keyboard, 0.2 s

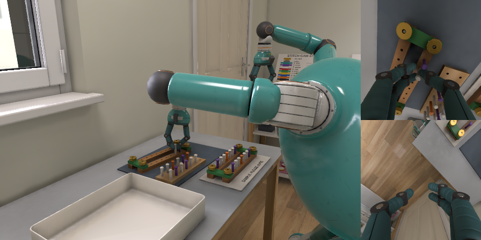R 363 193 1261, 1 100 0, -97 1 -23, 29, tips 0 -24 145, 12 23 147, -12 23 147. L -21 392 1041, -9 99 -6, 93 6 -36, 3, tips 0 5 144, 12 -17 147, -12 -12 147. Base. Camera 445, -1 27 96, 100 2 0

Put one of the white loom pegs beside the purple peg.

L> f1 x3
